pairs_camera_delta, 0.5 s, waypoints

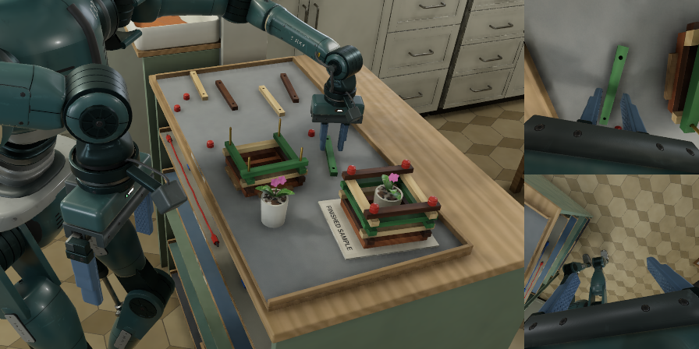R -168 97 665, -5 79 61, -31 57 -76, 110. L 161 -70 1305, -5 79 61, -100 -2 -5, 31. Base. Camera 781, 5 -79 -61

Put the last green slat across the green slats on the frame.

R: position x=+0 y=+0 z=+0 | L: position x=-1 y=+16 z=+12 rotation rx=+0.0 ry=+0.2 rz=+0.1 | base forward=+0 left=+0 turn_left=+0.0
